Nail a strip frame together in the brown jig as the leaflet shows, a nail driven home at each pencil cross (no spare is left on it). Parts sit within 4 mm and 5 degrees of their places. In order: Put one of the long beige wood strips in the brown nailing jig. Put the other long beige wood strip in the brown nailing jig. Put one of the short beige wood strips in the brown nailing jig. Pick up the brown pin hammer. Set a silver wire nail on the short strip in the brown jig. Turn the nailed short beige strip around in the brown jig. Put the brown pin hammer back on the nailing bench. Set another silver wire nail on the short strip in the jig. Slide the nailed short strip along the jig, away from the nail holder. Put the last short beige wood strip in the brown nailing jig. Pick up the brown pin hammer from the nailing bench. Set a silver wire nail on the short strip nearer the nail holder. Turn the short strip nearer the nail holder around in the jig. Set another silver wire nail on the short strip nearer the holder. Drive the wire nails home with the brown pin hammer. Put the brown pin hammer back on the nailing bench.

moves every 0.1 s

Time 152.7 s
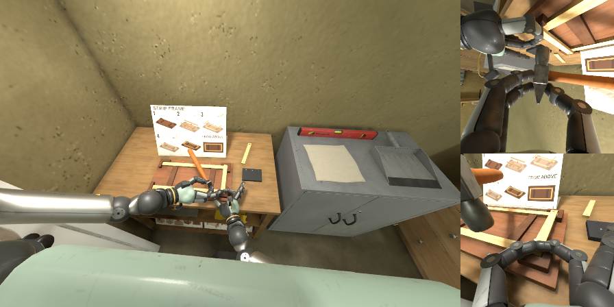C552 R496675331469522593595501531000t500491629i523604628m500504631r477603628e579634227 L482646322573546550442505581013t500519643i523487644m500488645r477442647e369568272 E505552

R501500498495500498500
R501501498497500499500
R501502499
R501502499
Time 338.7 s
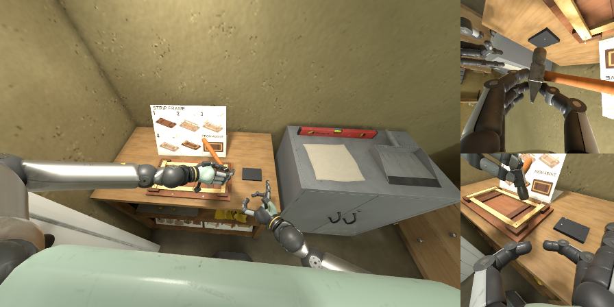C552 R526661316450537578582493557016t500482629i523603629m500516630r477603629e624611222 L500639337574551543444511582013t500511643i523480649m500480646r477469647e379569288 E505552

L481559488500500500500
L466607478e509545487
L485541488e504516496
L518435509e495471509
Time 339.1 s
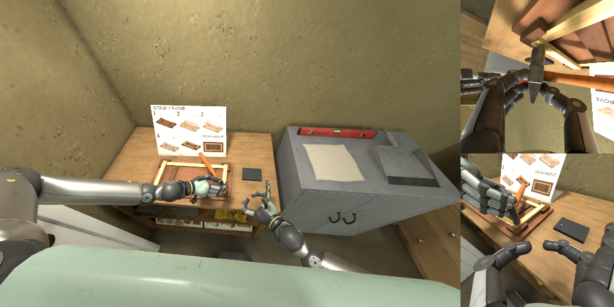C552 R526661316450537578582493557016t500482629i523603629m500516630r477603629e625611222 L495656334574551543444512582014t500511643i523478649m500480646r477469647e381578285 E505552

L513468506e498488505
L482562487e507526494
L484549486i500511497e504520494
L515441508i500513496e495474507
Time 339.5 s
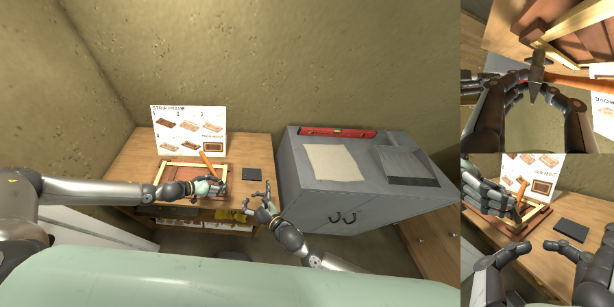C552 R526661316450537578582493557016t500482629i523603629m500516630r477603629e624611222 L494658333574552543444512582014t500511643i523479649m500480646r477469647e380578285 E505552

L515456506
L487546491
L482560485i500510497m500514495
L510460504e497483505
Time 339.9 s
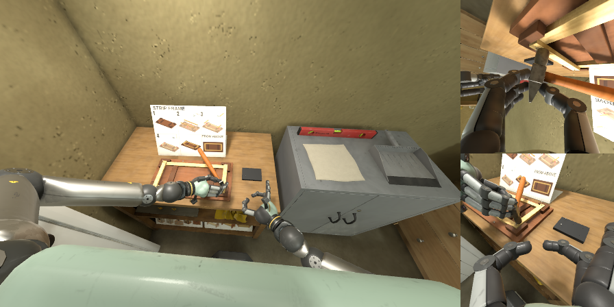C552 R526661316450537578582493557016t500482629i523603629m500516630r477603629e624611222 L493660334574552543444512582012t500510643i523481649m500481646r477469647e380579285 E505552

L518443507i500512496m500515495
L494523495i500513496m500511496
L479567485i500514495m500508497
L502487499t500490495i500507498e499494502
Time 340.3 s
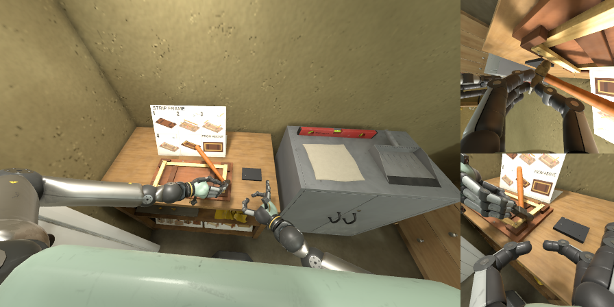C552 R526661316450537578582493557016t500482629i523603629m500516630r477603629e624611222 L492663332574552542444512582000t500501639i523490646m500486644r477469647e380579285 E505552

L520434513e496471511
L500501500e501500501
L478573485e507531492
L496510495e501504499
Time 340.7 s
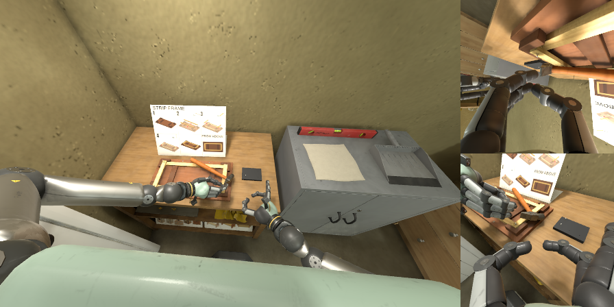C552 R526660316450537578582493557016t500482629i523603629m500516630r477603629e624611222 L492665332574553542444512582000t500500638i523492645m500487644r477469647e380579285 E505552

L522425513e494469509
L507477503e499491503
L478572484e507530492
L490530492e502513496
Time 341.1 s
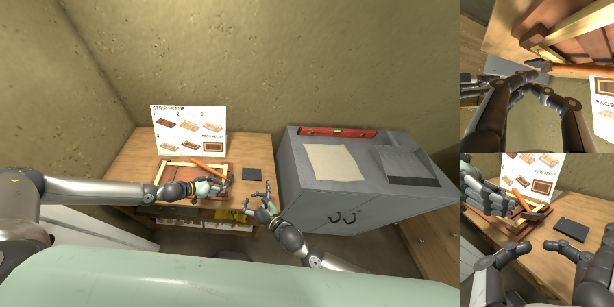C552 R526661316450537578582493557016t500482629i523603629m500516630r477603629e624611222 L491666332574553542444512582000t500499638i523492645m500487644r477469647e380579285 E505552

L519432511e495472508
L512459507e496482505
L480567484e507528493
L486547488e504521494
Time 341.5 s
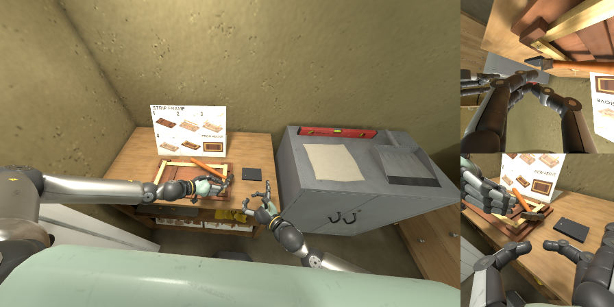C552 R526661316450537578582493557016t500482629i523603629m500516630r477603629e624611222 L492665332574553542444512582000t500499638i523492645m500487644r477469647e380578286 E505552

L516443509e495477506
L516445511e495476507
L486548488e505520495
L481561486
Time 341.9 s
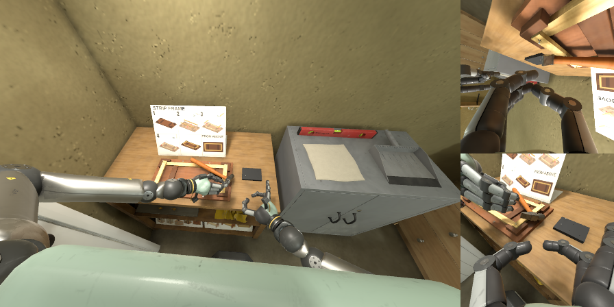C552 R526661316450537578582493557016t500482629i523603629m500516630r477603629e624611222 L492664332573553542444512582000t500499638i523492645m500487644r477469647e380577286 E505552

L509464505
L519434513
L494523493e503508499
L480569484e508527495
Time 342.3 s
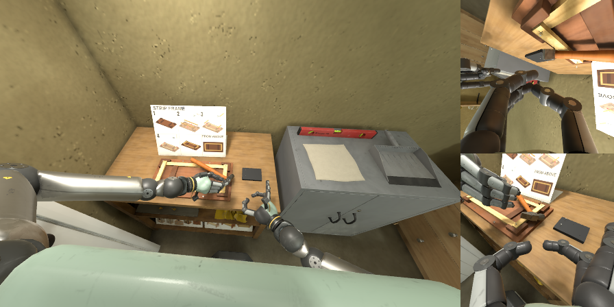C552 R526661316450537578582493556016t500482629i523603629m500516630r477603629e624611222 L493662333574553542444512582000t500499638i523492645m500487644r477469647e379576286 E505552

L503488500e499495502
L521428513e494470509
L499503498e500501500
L478573484e507531492
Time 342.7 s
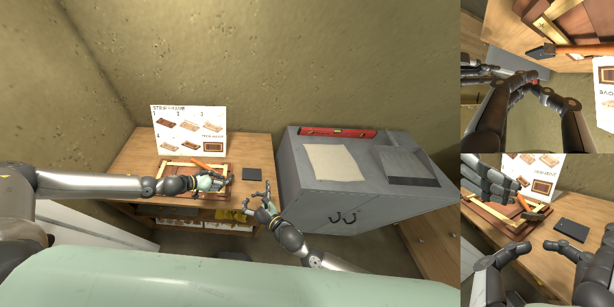C552 R526661316450537578582493556016t500482629i523603629m500516630r477603629e624611222 L494659334574552543444512582000t500499638i523493645m500487644r477469647e379575287 E505552

L496510495e501504499
L521427512e494469509
L506478503e498491502
L478574483e508531492
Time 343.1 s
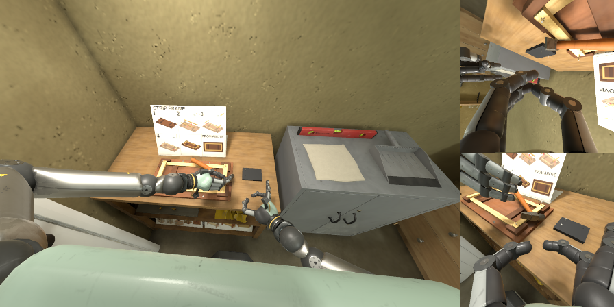C552 R526661316450537578582493556016t500482629i523603629m500516630r477603629e624611222 L494656334574552543444512582000t500499638i523493645m500487644r477469647e379574287 E505552

L490530492e503514496
L520430512e494471508
L512460507e496483505
L481565485e507527494
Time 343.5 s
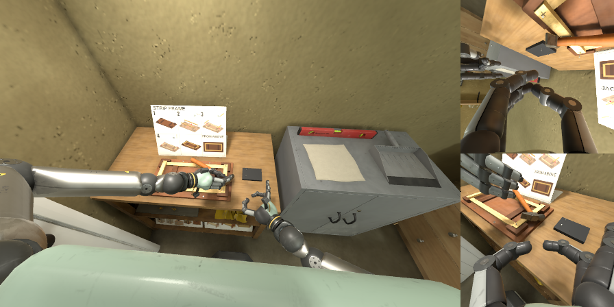C552 R526661316450537578582493556016t500482629i523603629m500516630r477603629e624611222 L495654335574552543444511582000t500499638i523493645m500487644r477469647e379573287 E505552

L485548488e504520495
L516443509e495476506
L516445511e495477506
L485550488e505521495
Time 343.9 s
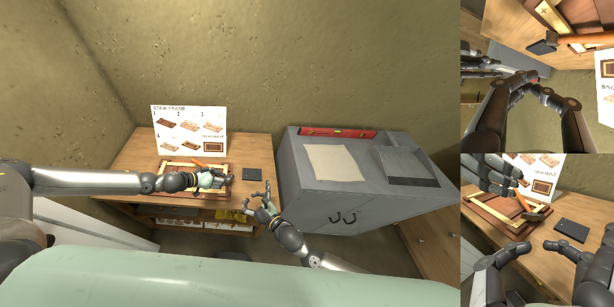C552 R526661316450537578582493556016t500482629i523603629m500516630r477603629e624611222 L496651336574552543444511582000t500499638i523493645m500487644r477469647e379573287 E505552

L481562485
L509466504
L526412517e494463511
L517446507
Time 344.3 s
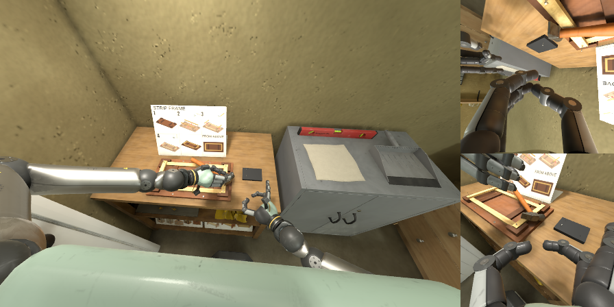C552 R526661316450537578582493556016t500482629i523603629m500516630r477603629e625611222 L499642337574551543444511582000t500499638i523493645m500487644r477469647e379572287 E505552

hold
hold
hold
hold
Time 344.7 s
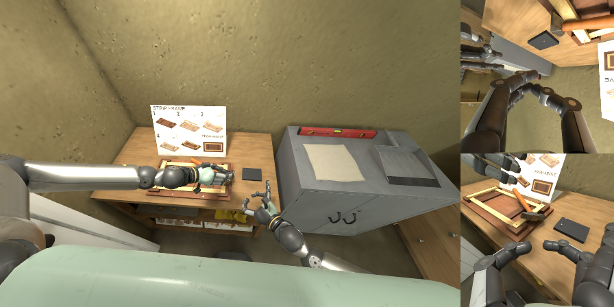C552 R526661316450537578582493557016t500482629i523603629m500516630r477603629e624611222 L499641337574552543444511582000t500499638i523493645m500487644r477469647e379570288 E505552

Rt500500501 L500499499
Rt500493507i500496504m500506506r500496504
Rt500478516i500487510m500524516r500489509
Rt500456517i500479514m500540517r500479514
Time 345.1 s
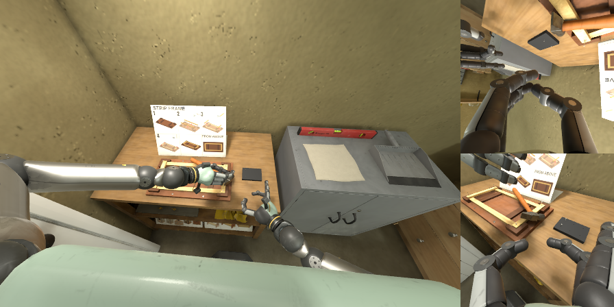C552 R526661316450537578582493557039t500472639i523596635m500529642r477597634e624611222 L499641337574552543444511582000t500499638i523493645m500487644r477469647e379570288 E505552

Rt500451511i500480513m500546511r500475515
Ri500482509m500533502
Rr500489505
Rt500489498m500510498
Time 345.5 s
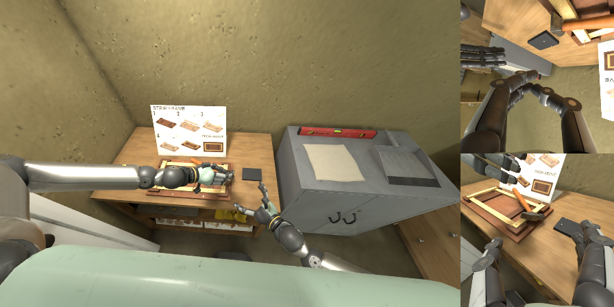C552 R526661316450537578582493557121t500429647i523576646m500568648r477575647e624611222 L499641337574552543444511582000t500499638i523493645m500487644r477469647e379570288 E505552

Rt500494498
Rt500499499i500497501m500500499r500498500 L500500498501500500500t500517507i500493501m500498503r500471502
Rt500504499i500494501m500493500r500495500 L497500497504501500500t500520507i500490501m500495503r500435487
Rt500508499i500491500m500490499r500492499 L493501494507503499500t500521506i500487501m500492502r500435482
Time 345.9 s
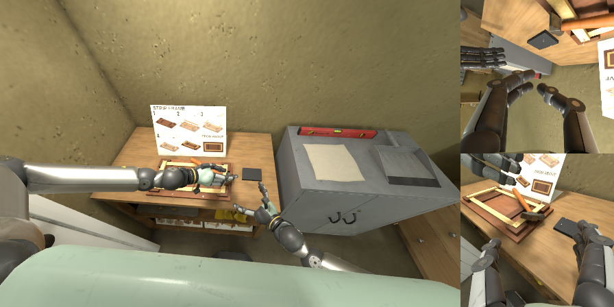C552 R526661316450537578582493557121t500429646i523571647m500567647r477570647e624611222 L498641336575550544445508583010t500512643i523486646m500485646r477429646e379571287 E505552

Rt500510500i500489500m500490500r500490500 L489502491511505498500t500518503i500487501m500490501r500462486
R499499500500500499500t500510499i500489499m500490499r500489499 L487503490515506498500t500514501i500489500m500490500r500484490
R494497504498499496500t500508500i500490500m500489500r500489500 L486504489516507498500i500493500r500494496
R488495510496498492500t500506500i500490500m500488500r500489500 L485505489517507498500t500505500r500494495
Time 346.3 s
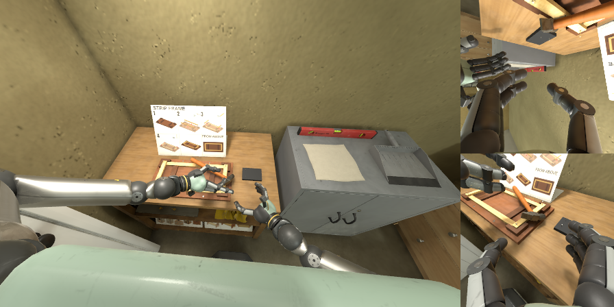C552 R524660318450541577581491557097t500439645i523557647m500555646r477557647e624612223 L493643333580538546454491588035t500527645i523474646m500474647r477401632e375573281 E505552

R481494516494497488500t500506500i500489500m500488500r500489500 L485504489517507497500r500495496
R477493519492497485500t500506499i500488500m500488500r500489500 L485504489516507497500
R475491521491496484500t500508499i500488500m500488500r500488500 L486504489516507498500
R474492520490496484500t500508499i500489500m500488500r500488500 L485504490517507498500
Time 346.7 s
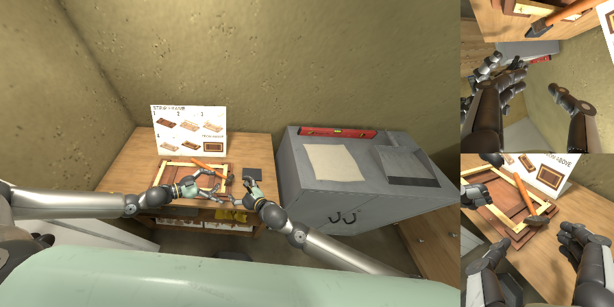C552 R514658326458559569575481563077t500446645i523544647m500541647r477544647e616618235 L487644328586525545462471588037t500528645i523474646m500473646r477397629e373575275 E505552

R475493520491496483500t500509500i500489500m500488500r500488500 L486504489517507498500
R475494521491496483500t500510500i500488500m500488500r500488500 L486504489516507497500e501505499
R475496522491496483500t500511500i500488500m500495500r500488500 L486504489516507497500
R476499521491496483500t500511500i500494500m500495500r500495500 L487503490516507498500
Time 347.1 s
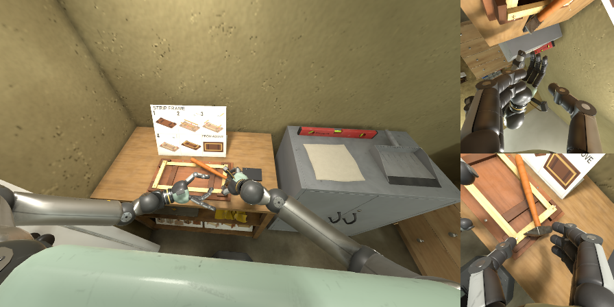C552 R504656335472576558565471570055t500456645i523531647m500530647r477530647e597625251 L481646324591511540470451582037t500528645i523474646m500473646r477397629e373576273 E505552

R475502520491496483500t500510500i500495500m500496500r500495500 L486504489516507498500
R474504519491496483500t500511500i500496500r500496500 L486503489516507498500
R474505519491496484500t500512500 L487504489516507498500
R476505518491496485500t500505499i500496499m500497499r500497499 L489503490515506498500
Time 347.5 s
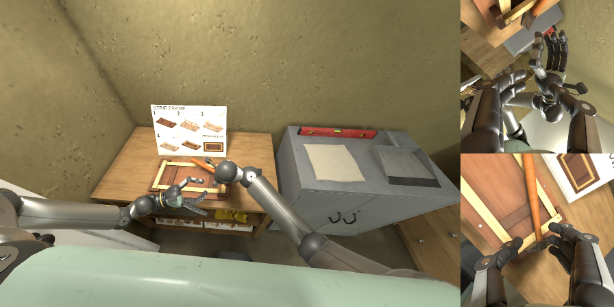C552 R493659344489588546553467578040t500468645i523527647m500526647r477526647e568629261 L475648319595500531477434571037t500528645i523474646m500473646r477397629e374579273 E505552

R482503514493497488500t500501500i500499500m500499500r500499500 L492502492512505498500
R488501510496498491500t500501500m500501500 L495501494508504499500
R495501504498499495500t500503500i500499500m500499500r500499500 L498500496504502500500
R499499500t500510498i500495499m500496499r500496499
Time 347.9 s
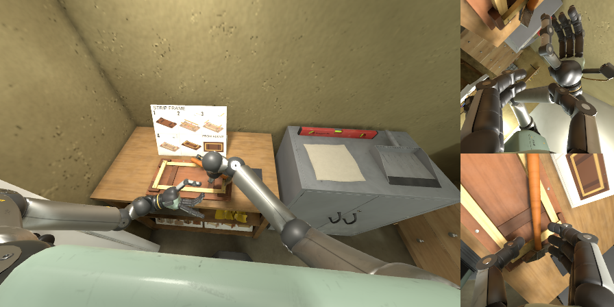C552 R489660348498592540547466581037t500470645i523526647m500525646r477525646e556625268 L473648317596496527479427565037t500528645i523474646m500473646r477397629e375581272 E505552

Rt500502500i500501500m500501500r500501500
Rt500501500i500501500m500501500r500501500
hold
hold
R502500500 L501499500
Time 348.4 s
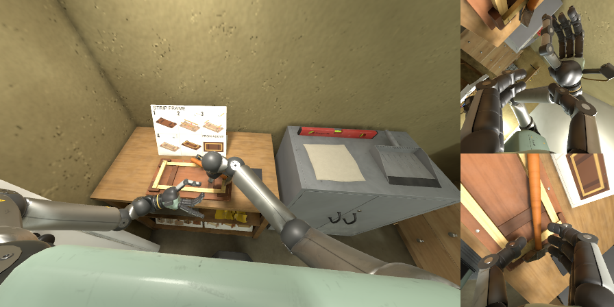C552 R489660348498592540548466581034t500473644i523525646m500525646r477525646e555625269 L472648317596496527479427565037t500528645i523474646m500473646r477397629e375581272 E505552

R502500500 L501499501
hold
hold
hold
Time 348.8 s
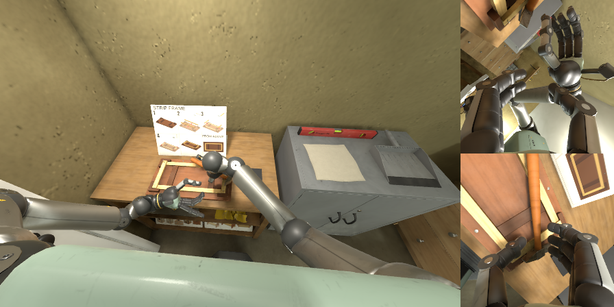C552 R489660348498592540548466581035t500473644i523525646m500525646r477525646e556625269 L472648318596496527479427565037t500528645i523474646m500473646r477397629e375581273 E505552

R501508502
R501516506
R501520508
R500521508
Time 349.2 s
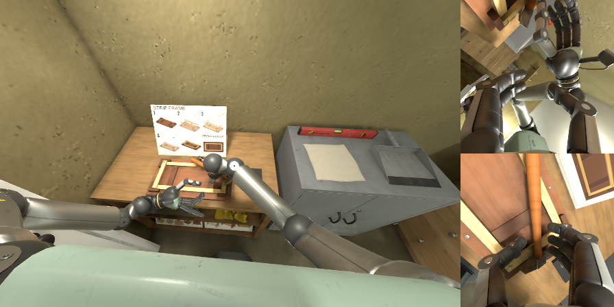C552 R489667351498592540548466581035t500473645i523525646m500525646r477525646e558623271 L472648318596496527479427565037t500528645i523474646m500473646r477397629e375581273 E505552

R501518507e505493513
R501514505
R501510504
R501509503
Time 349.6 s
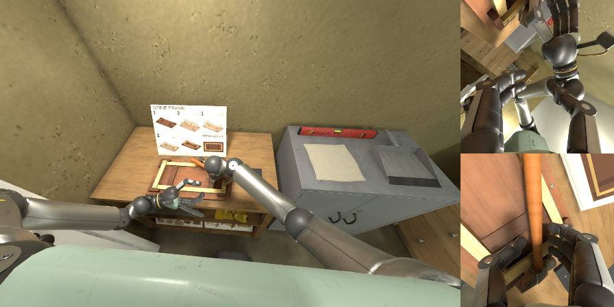C552 R489674353498592540548466581035t500473645i523525646m500525646r477525646e559621275 L472648318596496527479427565037t500528645i523474646m500473646r477397629e375581272 E505552

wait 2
R501499499
hold
Rt500501500i500499500m500499500r500499500
Rt500504500i500496500m500496500r500496500
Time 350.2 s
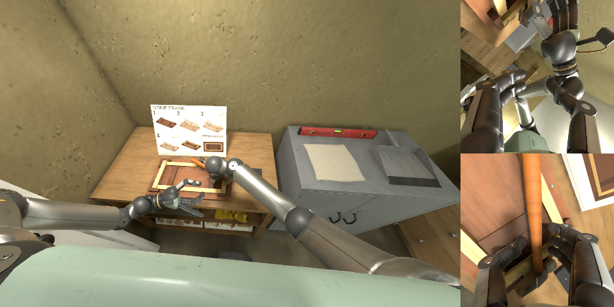C552 R489674354498592540548466581034t500473644i523525646m500525646r477525646e559621276 L472648318596496527479427565037t500528645i523474646m500473646r477397629e375581272 E505552

hold
Rt500504500i500496500m500496500r500496500
Rt500504500i500496500m500496500r500496500
Rt500504500i500496500m500496500r500496500
Rt500504500i500496500m500496500r500496500
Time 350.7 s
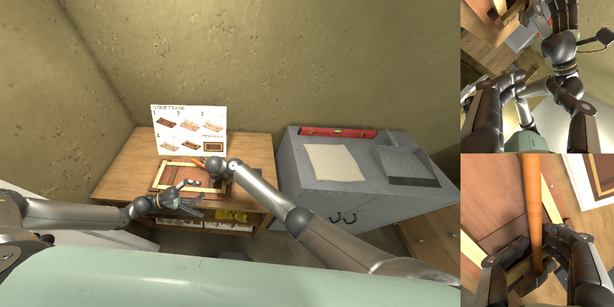C552 R489674354498592540548466581023t500478644i523520646m500520646r477520646e559621276 L472648318596496527479427565037t500528645i523474646m500473646r477397629e375581272 E505552

Rt500504500i500496500m500496500r500496500
Rt500504500i500496500m500496500r500496500
Rt500501500i500496500m500496500r500496500
Rt500499500i500501500m500499500r500495500
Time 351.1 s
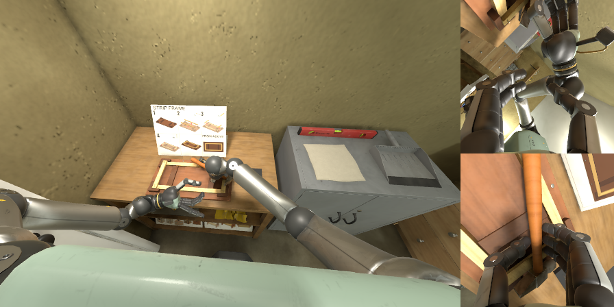C552 R489674354498592540548466581018t500480645i523516647m500516646r477517647e559620276 L472648318596496527479427565037t500528645i523474646m500473646r477397629e375581273 E505552

Ri500501500m500501500r500495500
Rr500494500
Rr500494499
Rr500493499
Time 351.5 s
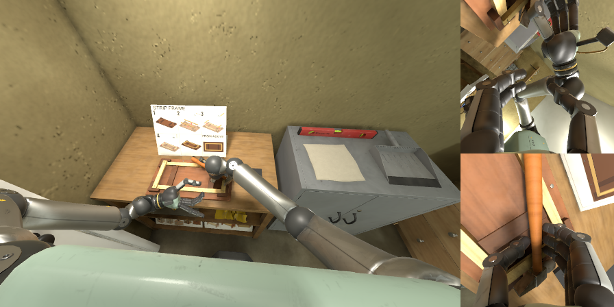C552 R489674354498592540547465581020t500479645i523517647m500517646r477516648e559620276 L472648318596496527479427565037t500528645i523474646m500473646r477397629e375581273 E505552

Rr500492499
hold
Rr500492499
Rr500491498
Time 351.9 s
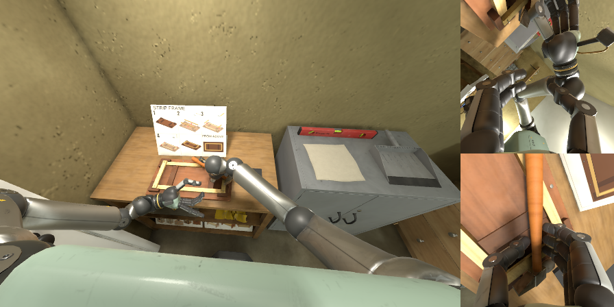C552 R489674354498591540547465581020t500479645i523518647m500517646r477514648e559620276 L472648318596496527479427565037t500528645i523474646m500473646r477397629e375581273 E505552

Rr500491498
Rr500490498
Rt500504499i500498500m500498500r500494498
Rt500512496i500493498m500494498r500490496
Rt500520491i500489496m500490496r500485493
Rt500521491i500489496m500490496r500483493
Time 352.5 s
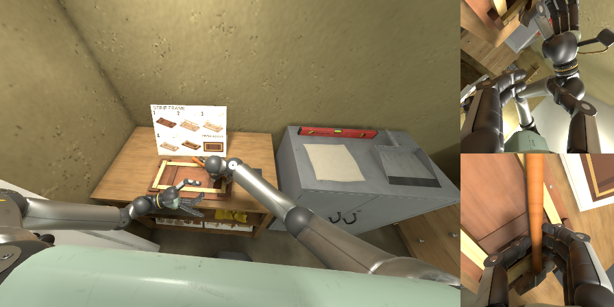C552 R489674354498591540547465581015t500482644i523516646m500515646r477512648e559620276 L472648318596496527479427565037t500528645i523474646m500473646r477397629e375581273 E505552

Ri500488496m500489496r500483493
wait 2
R501497498m500490497
R500492498
R500485498t500517492i500490496m500492497r500486494
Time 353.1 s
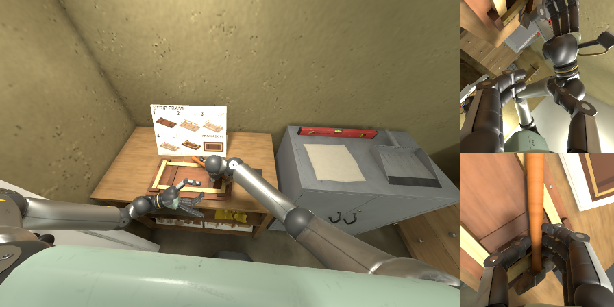C552 R489672354498592540547466581015t500482644i523516646m500514646r477511648e559621276 L472648318596496527479427565037t500528645i523474646m500473646r477397629e375581272 E505552

R500480499t500519492i500489496m500491497r500486494
R501479499r500485494
R501482498t500520491
R501489498
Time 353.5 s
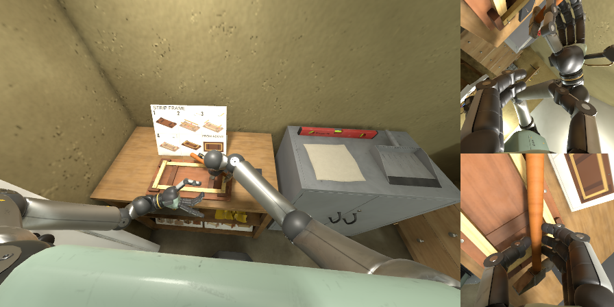C552 R489665354497592540548466581015t500482644i523515646m500514646r477511648e557622274 L472648318596496527479427565037t500528645i523474646m500473646r477397629e375581272 E505552

R501495499
hold
hold
R502492497501502503500
R504486494502503508500
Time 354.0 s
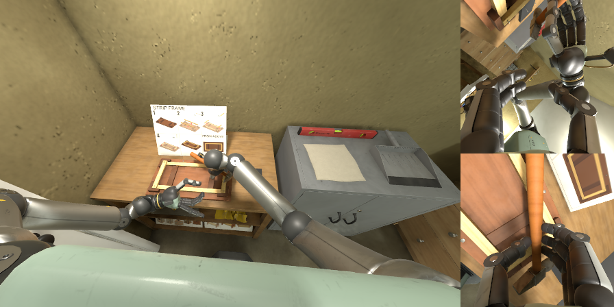C552 R489663353496591541549466580015t500482644i523515646m500514646r477511648e557622273 L472648318596496527479427565037t500528645i523474646m500473646r477397629e375581272 E505552

R506483492503504511500
R507482491503505512500
R507481492503506512500
R507481492503505512500
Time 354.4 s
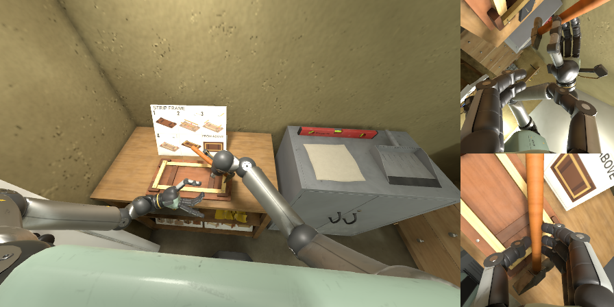C552 R491656351483588545560473575015t500482644i523515646m500514646r477511648e561627264 L472648318596496527479427565037t500528645i523474646m500473646r477397629e375581273 E505552

R507482492503505511500
R507483492503505511500
R507484492503505512500e507506482
R507485491503505512500
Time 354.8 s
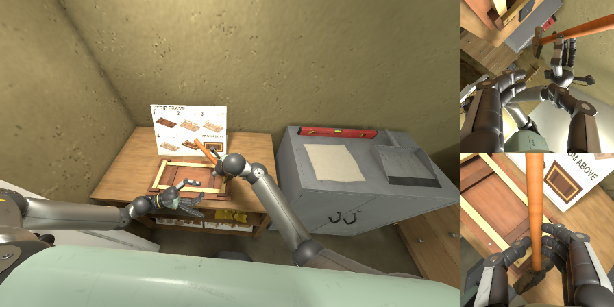C552 R493649348472581551570481569015t500482644i523515646m500514646r477511648e564631255 L472648318596496527479427565037t500528645i523474646m500473646r477397629e375581273 E505552

R507486491503505512500
R507487492503505512500
R507488492503506512500
R507488492503506513500
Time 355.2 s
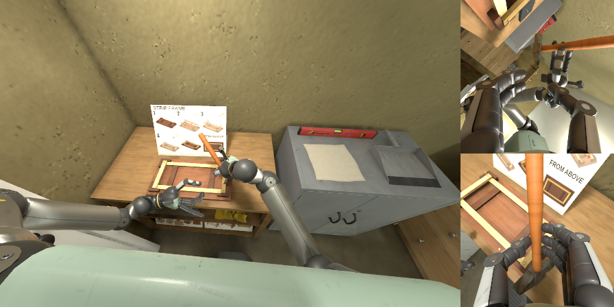C552 R496644345462573557577491563015t500482644i523515646m500514646r477511648e568633246 L472648318596496527479427565037t500528645i523474646m500473646r477397629e375582273 E505552

R507487491503505513500
R507488491503505512500e511502482
R506488492503505512500
R506488492503505512500
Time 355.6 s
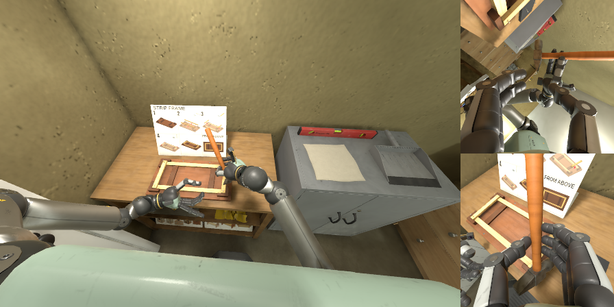C552 R498639342454562563582504556015t500482644i523515646m500514646r477511648e573634237 L472648318596496527479427565037t500528645i523474646m500473646r477397629e375582273 E505552

R505490493503504510500
R504492494502504508500
R503495496
hold
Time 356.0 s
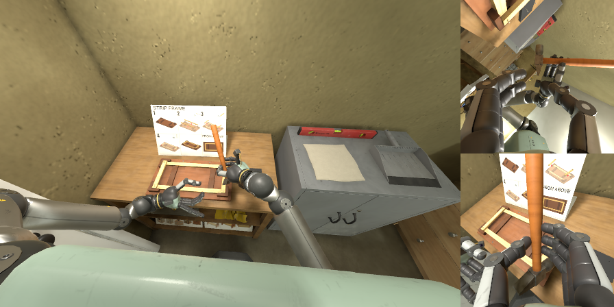C552 R499636340450554568584512552015t500482644i523515646m500514646r477511648e575635231 L472648318596496527479427565037t500528645i523474646m500473646r477397629e375582273 E505552

hold
hold
L513498502500499499500
L525496505499499499500
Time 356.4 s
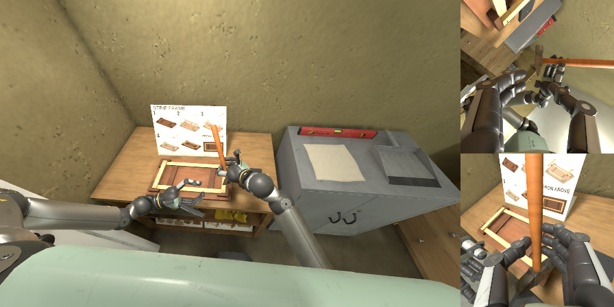C552 R500636340450554568584512552015t500482644i523515646m500514646r477511648e575635231 L474648319596495528478427565037t500528645i523474646m500473646r477397629e376582273 E505552

L533495508499499499500
L534496509498499499500e514509516
L531496508
L523496506499499499500
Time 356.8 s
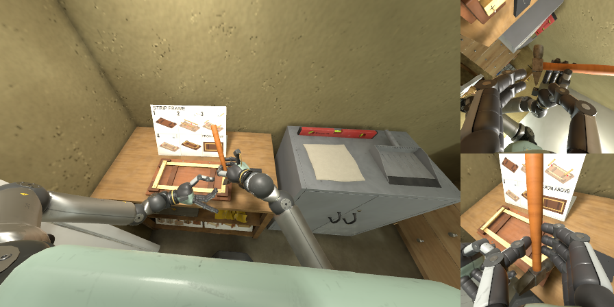C552 R499636340450554568584512552015t500482644i523515646m500514646r477511648e575635231 L487647323596494529476429567037t500528645i523474646m500473646r477397629e381586279 E505552

L513497502
L505499499
hold
hold
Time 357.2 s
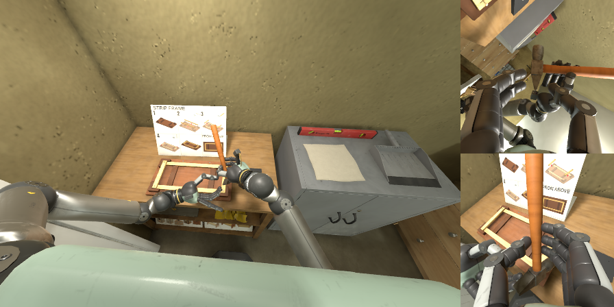C552 R499636340450554568584512552015t500482644i523515646m500514646r477511648e575635231 L491646323595494529475430567037t500528645i523474646m500473646r477397629e382587280 E505552

Rm500490496r500485493 L510499502500500501500
L518499505
L520499505
L516499504501499501500
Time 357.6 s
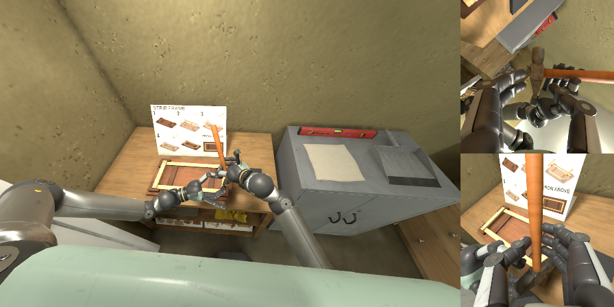C552 R499636340450554568584512552014t500482644i523515646m500514646r477511648e575635231 L496646325595494529475430567037t500528645i523474646m500473646r477397629e385589283 E505552

L512499502
L508499501
L505499500
hold
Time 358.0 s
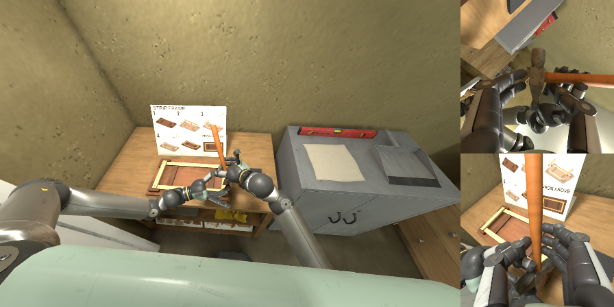C552 R499636340450554568584512552014t500482644i523515646m500514646r477511648e575635231 L500646327595495530475429566037t500528645i523474646m500473646r477397629e387590284 E505552

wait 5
L501500498t500501500
hold
hold
L501499499
Lt500498500i500501500m500502500
Lt500495500i500505500m500505500
hold
